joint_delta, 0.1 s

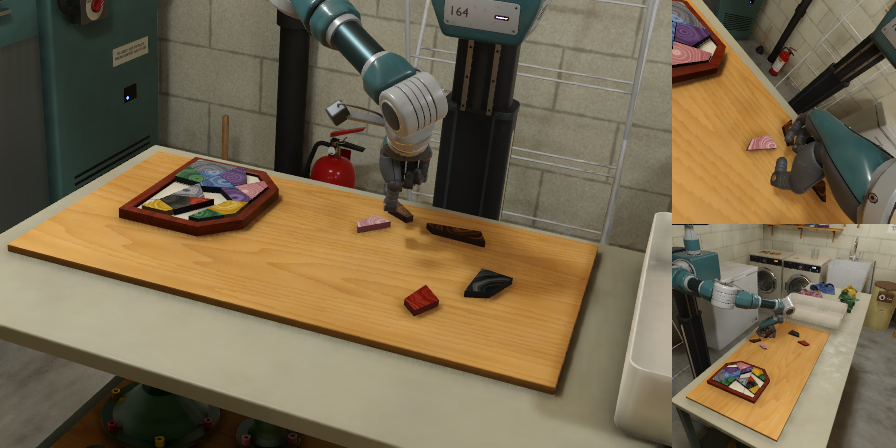R joints 88 8 -110 66 -61 101 37, 490 0 60, 0 0 -100, -95 -32 0, 14, tips 17 26 105, 18 67 106, 6 43 73, -10 40 65, -22 39 59. Torso joints 736. Base. Camera 1771 383 656, -85 -31 -43, -37 93 7

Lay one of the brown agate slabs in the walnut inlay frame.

R479450522478535459616504t500498501i499504501m500500501r500500501l500500501 B500500500
